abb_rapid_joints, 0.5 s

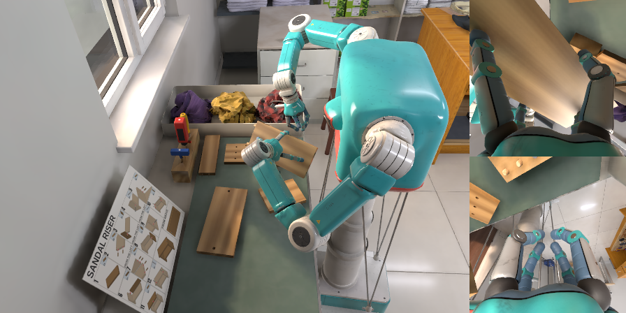R joints 64 61 -83 131 -89 74 52, 239 -200 179, -34 9 -94, -84 -48 26, 18, tips 0 -16 123, 15 0 123, 0 16 123, -16 0 123. L joints 27 16 -35 107 -102 83 122, 307 -27 209, -30 -77 -56, 32 48 -82, 113, tips 0 63 124, 93 0 111, 0 -63 125, -91 0 113. Torso joints 567. Base. Camera 236 957 1090, 18 -71 -68, -98 -18 -7
T_ROB_R: MoveAbsJ [64.3,61.0,-82.5,131.4,-88.7,73.9,52.5], vmax, fine, tool0;
T_ROB_R: g_MoveTo 17.7;
T_ROB_R: Set_thumb [0.0,-15.5,123.1];
T_ROB_R: Set_index [15.3,0.0,123.1];
T_ROB_R: Set_middle [0.0,15.5,123.4];
T_ROB_R: Set_ring [-15.8,0.0,123.0];
T_ROB_L: MoveAbsJ [26.7,15.8,-34.7,107.4,-102.2,83.2,121.6], vmax, fine, tool0;
T_ROB_L: g_MoveTo 113.0;
T_ROB_L: Set_thumb [0.0,63.1,124.3];
T_ROB_L: Set_index [93.4,0.0,111.1];
T_ROB_L: Set_middle [0.0,-63.3,125.0];
T_ROB_L: Set_ring [-90.8,0.0,113.1];
Set_torso [566.6];
Set_base [0.0,0.0,0.0];

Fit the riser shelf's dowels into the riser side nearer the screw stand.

T_ROB_R: MoveAbsJ [64.3,60.9,-82.6,131.4,-88.7,73.9,52.5], vmax, fine, tool0;
T_ROB_R: g_MoveTo 18.2;
T_ROB_R: Set_thumb [0.0,-16.3,123.3];
T_ROB_R: Set_index [15.0,0.0,123.4];
T_ROB_R: Set_middle [0.0,15.9,123.5];
T_ROB_R: Set_ring [-15.9,0.0,123.0];
T_ROB_L: MoveAbsJ [35.8,14.0,-36.3,90.3,-83.3,97.9,142.8], vmax, fine, tool0;
T_ROB_L: g_MoveTo 98.1;
T_ROB_L: Set_thumb [0.0,19.7,120.3];
T_ROB_L: Set_index [88.1,0.0,115.2];
T_ROB_L: Set_middle [0.0,-4.4,114.0];
T_ROB_L: Set_ring [-85.3,0.0,117.0];
